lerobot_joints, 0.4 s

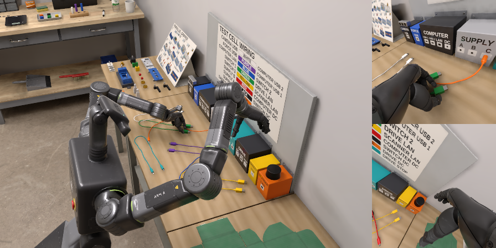R joints 130 21 -77 65 -100 97 -137, 593 -118 374, 0 0 -100, 100 0 0, 96, tips 15 -12 123, 21 106 124, 4 106 125, -13 107 122, -28 104 102. L joints 121 78 -123 115 45 -60 116, 534 412 23, 36 -26 -90, -58 -81 0, 13, tips 15 -27 124, 15 -66 126, 6 -44 74, -10 -40 66, -21 -39 60. Torso joints 187. Base. Camera 4 -1021 1183, 29 75 -59, 93 -36 0
{"right_j1.pos": 129.9, "right_j2.pos": 21.4, "right_j3.pos": -77.4, "right_j4.pos": 65.5, "right_j5.pos": -99.5, "right_j6.pos": 97.1, "right_j7.pos": -137.1, "right_grip.pos": 100, "right_thumb_x.pos": 15.0, "right_thumb_y.pos": -12.0, "right_thumb_z.pos": 123.1, "right_index_x.pos": 21.1, "right_index_y.pos": 105.6, "right_index_z.pos": 124.2, "right_middle_x.pos": 4.0, "right_middle_y.pos": 106.3, "right_middle_z.pos": 125.3, "right_ring_x.pos": -12.5, "right_ring_y.pos": 106.7, "right_ring_z.pos": 121.6, "right_little_x.pos": -28.1, "right_little_y.pos": 104.3, "right_little_z.pos": 102.2, "left_j1.pos": 120.7, "left_j2.pos": 77.7, "left_j3.pos": -123.4, "left_j4.pos": 114.7, "left_j5.pos": 44.7, "left_j6.pos": -59.7, "left_j7.pos": 116.4, "left_grip.pos": 13, "left_thumb_x.pos": 14.9, "left_thumb_y.pos": -27.0, "left_thumb_z.pos": 124.2, "left_index_x.pos": 15.1, "left_index_y.pos": -66.0, "left_index_z.pos": 125.6, "left_middle_x.pos": 6.1, "left_middle_y.pos": -43.8, "left_middle_z.pos": 74.4, "left_ring_x.pos": -9.8, "left_ring_y.pos": -40.1, "left_ring_z.pos": 66.0, "left_little_x.pos": -21.1, "left_little_y.pos": -39.4, "left_little_z.pos": 59.8, "t1.pos": 187.0, "forward.pos": 0.0, "left.pos": 0.0, "turn_left.pos": 0.0}

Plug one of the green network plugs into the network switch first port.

{"right_j1.pos": 129.9, "right_j2.pos": 21.4, "right_j3.pos": -77.4, "right_j4.pos": 65.4, "right_j5.pos": -99.5, "right_j6.pos": 97.1, "right_j7.pos": -137.2, "right_grip.pos": 100, "right_thumb_x.pos": 14.9, "right_thumb_y.pos": -12.0, "right_thumb_z.pos": 123.1, "right_index_x.pos": 21.1, "right_index_y.pos": 105.6, "right_index_z.pos": 124.3, "right_middle_x.pos": 3.9, "right_middle_y.pos": 106.3, "right_middle_z.pos": 125.3, "right_ring_x.pos": -12.6, "right_ring_y.pos": 106.7, "right_ring_z.pos": 121.6, "right_little_x.pos": -28.2, "right_little_y.pos": 104.3, "right_little_z.pos": 102.2, "left_j1.pos": 119.4, "left_j2.pos": 77.4, "left_j3.pos": -123.6, "left_j4.pos": 114.2, "left_j5.pos": 43.4, "left_j6.pos": -58.8, "left_j7.pos": 117.6, "left_grip.pos": 13, "left_thumb_x.pos": 14.9, "left_thumb_y.pos": -28.5, "left_thumb_z.pos": 124.2, "left_index_x.pos": 15.0, "left_index_y.pos": -64.3, "left_index_z.pos": 125.7, "left_middle_x.pos": 6.0, "left_middle_y.pos": -43.7, "left_middle_z.pos": 74.7, "left_ring_x.pos": -9.8, "left_ring_y.pos": -40.8, "left_ring_z.pos": 65.7, "left_little_x.pos": -20.6, "left_little_y.pos": -39.4, "left_little_z.pos": 59.3, "t1.pos": 186.9, "forward.pos": 0.0, "left.pos": 0.1, "turn_left.pos": 0.0}
